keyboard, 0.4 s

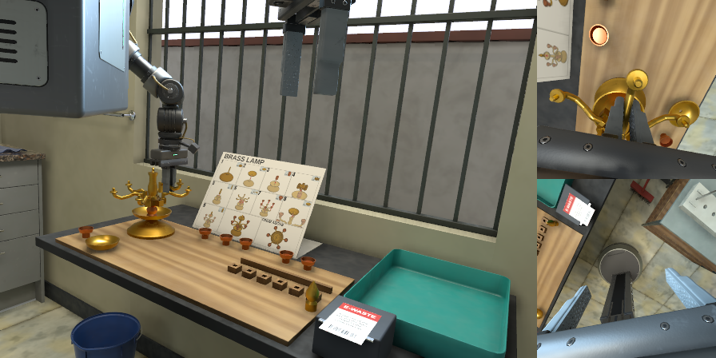R 37 -29 426, 0 100 0, 23 0 -97, 110. L -287 265 1161, 1 100 -1, -54 0 -84, 10. Camera 437, 1 18 98, 100 -8 0

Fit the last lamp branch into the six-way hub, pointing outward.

L> a2 f3 w1 x10
